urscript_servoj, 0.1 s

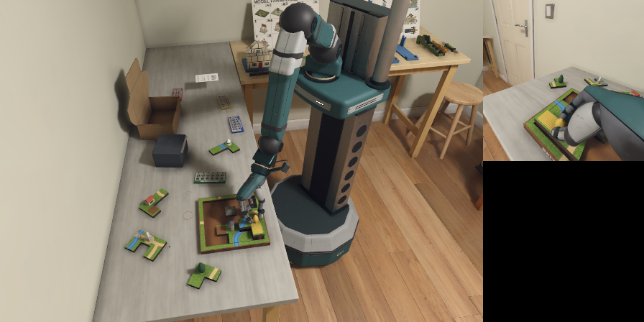R joints -27 52 111 -31 45, 572 301 51, 8 52 -85, 99 -12 2, 8, tips 15 31 124, 15 62 125, 6 45 63. Torso joints 682. Base. Camera 923 820 863, -38 -64 -67, -85 53 -3
servoj([-0.4733, 0.9001, 1.9432, -0.5382, 0.7785])
rq_move(235)
set_thumb([0.015, 0.031, 0.124])
set_index([0.015, 0.062, 0.125])
set_middle([0.006, 0.045, 0.063])
set_torso([0.682])
set_base([0.000, 0.000, 0.0000])

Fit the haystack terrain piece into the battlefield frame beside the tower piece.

servoj([-0.4719, 0.9078, 1.9367, -0.5279, 0.7988])
rq_move(255)
set_thumb([0.016, 0.043, 0.121])
set_index([0.017, 0.051, 0.122])
